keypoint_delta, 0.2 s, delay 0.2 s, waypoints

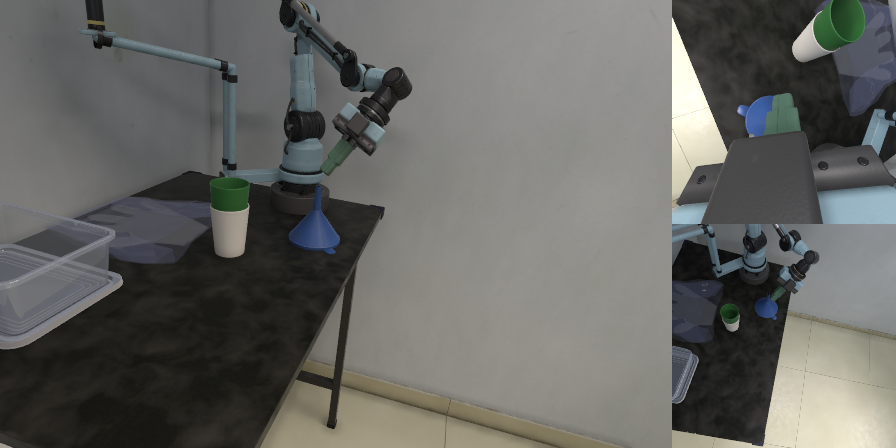R 6 223 819, -57 78 -28, -81 -46 37, 0. Camera 402, 4 38 92, 100 -10 0

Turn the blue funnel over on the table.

R501508523539513468474486507
